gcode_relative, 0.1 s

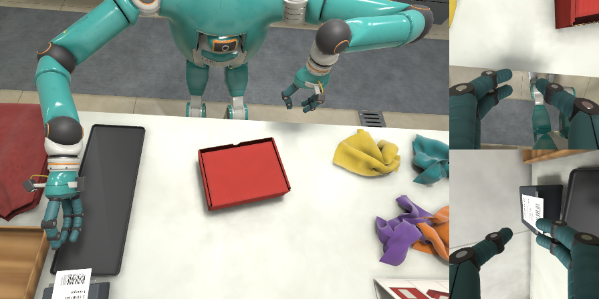R 782 -357 140, 93 3 -36, -36 -2 -93, 30, tips 0 -24 146, 12 23 147, -12 23 146. L 412 227 138, 6 0 -100, -1 -100 0, 30, tips 0 24 145, 12 -23 147, -12 -23 146. Base. Camera 853 -47 742, -43 7 -90, 2 100 7

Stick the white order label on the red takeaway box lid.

T1 G91 G1 X3.8 Y0.1 Z-11.2 A0.0 B0.0 C0.0 S29.9
T2 G91 G1 X0.0 Y0.0 Z0.0 A0.0 B0.0 C0.0 S30.1
